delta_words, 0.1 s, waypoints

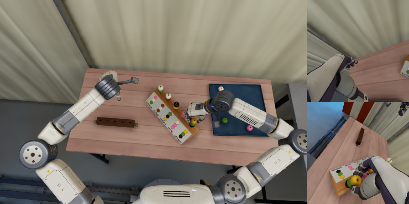R 186 986 338, 6 99 -14, -97 9 24, 24, tips 15 25 124, 24 64 125, 6 63 125, -10 43 56, -22 42 51. L -188 845 455, 0 100 0, 25 0 -97, 96, tips 15 12 123, 21 -106 124, 4 -106 125, -13 -107 122, -28 -104 102. Base. Camera 1151, -2 91 41, 100 2 0

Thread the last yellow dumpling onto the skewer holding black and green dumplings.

R down 7 cw 1 close 14t500509498i500495499m501495498r500500500l500500500 L right 1 B500500500
